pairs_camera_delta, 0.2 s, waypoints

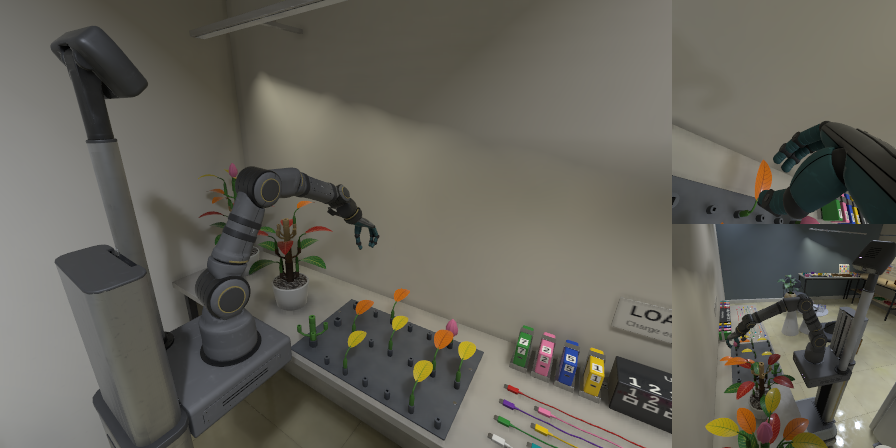R 105 74 1105, 6 97 25, 89 -16 42, 30, tips 13 18 105, 20 61 106, 6 61 105. Base. Camera 715, -2 -94 -34

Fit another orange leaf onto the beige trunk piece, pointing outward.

position x=+35 y=+53 z=-10 rotation rx=+2.6 ry=+22.0 rz=+8.2 grip=+1 thumb thumb_x=+0 thumb_y=+0 thumb_z=+0 index index_x=+0 index_y=+0 index_z=+0 middle middle_x=+0 middle_y=+0 middle_z=+0
